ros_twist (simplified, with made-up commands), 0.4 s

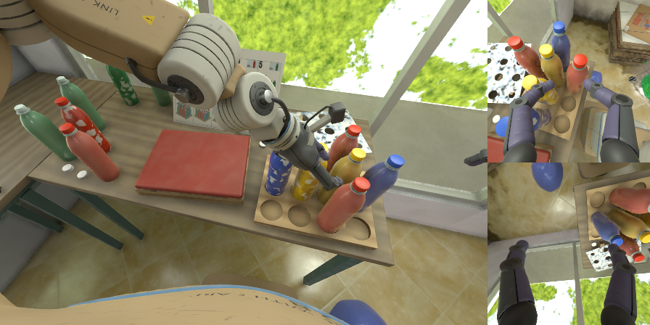R 331 -404 1127, 14 -5 -99, 29 96 0, 126, tips 0 -74 146, 0 74 147. L 351 -123 1061, 17 -70 -69, -96 -27 3, 46, tips 0 32 146, 0 -31 147. Base. Head 9 53. Camera 92 9 1390, 59 10 -80, 16 -99 0

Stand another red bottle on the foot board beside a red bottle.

right_twist: {linear: {x: 0.000, y: 0.000, z: 0.000}, angular: {x: 0.00, y: 0.00, z: 0.00}}
right_gripper: {position: 0.126}
right_thumb: {thumb_x: 0.000, thumb_y: 0.000, thumb_z: 0.000}
right_index: {index_x: 0.000, index_y: 0.000, index_z: 0.000}
left_twist: {linear: {x: 0.047, y: 0.236, z: 0.002}, angular: {x: 0.23, y: 0.16, z: 0.58}}
left_gripper: {position: 0.046}
left_thumb: {thumb_x: 0.000, thumb_y: 0.000, thumb_z: 0.000}
left_index: {index_x: 0.000, index_y: 0.000, index_z: 0.000}
cmd_vel: {linear: {x: 0.000, y: 0.000}, angular: {z: 0.000}}
head: {pan: 0.00, tilt: 0.00}
